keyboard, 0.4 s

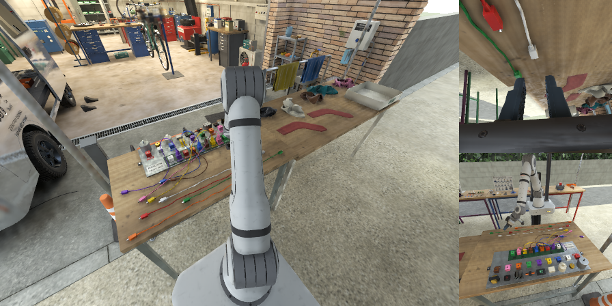R 141 610 694, 59 73 35, -44 -6 89, 24. Base. Camera 708, 0 70 72, 100 0 0

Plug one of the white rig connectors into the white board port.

> d11 f34 w3 q4 l7
